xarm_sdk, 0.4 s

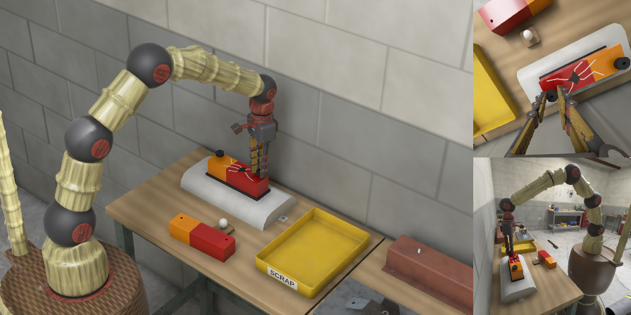R 666 -37 138, 0 0 -100, 29 96 0, 24. Camera -636 -1318 1460, 56 60 -57, 73 -69 0
arm.set_servo_cartesian([666.2, -36.9, 138.3, -180.0, 0.0, 163.2])
arm.set_gripper_position(153)

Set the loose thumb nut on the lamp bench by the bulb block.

arm.set_servo_cartesian([665.3, -37.0, 140.5, -180.4, -0.4, 220.9])
arm.set_gripper_position(0)
